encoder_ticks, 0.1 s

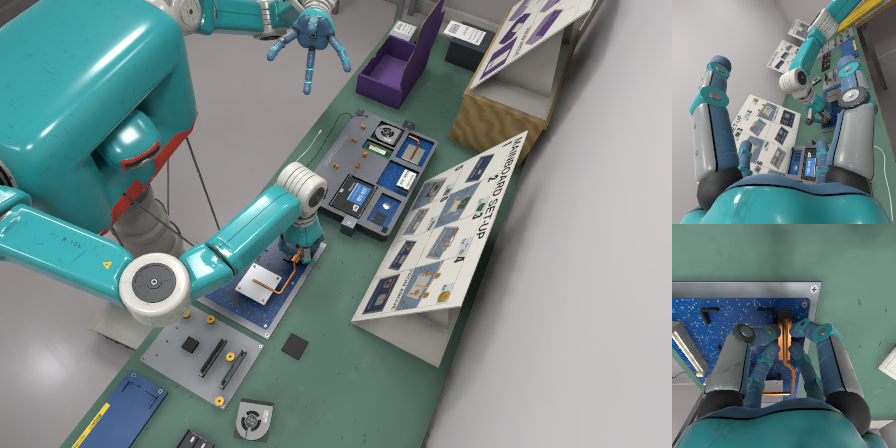R joints 80 17 -69 77 -104 92 -57, 473 -3 25, 2 -2 -100, 64 -76 3, 16, tips 0 -13 122, 16 0 123, 0 16 122, -15 0 122. L joints 17 58 16 128 -58 55 -118, 381 231 315, 31 -95 -7, -95 -31 5, 126, tips 0 73 123, 73 0 123, 0 -73 123, -73 0 123. Torso joints 377. Base. Camera 661 -440 866, -14 53 -84, 92 37 8
2962,2247,1268,2924,863,3093,1402,16,0,-13,122,16,0,123,0,16,122,-15,0,122,2240,2705,2227,3500,1393,2675,705,126,0,73,123,73,0,123,0,-73,123,-73,0,123,377,0,0,2048

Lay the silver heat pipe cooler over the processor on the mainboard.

2962,2245,1266,2919,863,3092,1399,1,0,8,109,-15,1,100,1,-15,100,15,1,99,2240,2705,2227,3500,1393,2675,705,126,0,73,123,73,0,123,0,-73,123,-73,0,123,377,0,0,2048
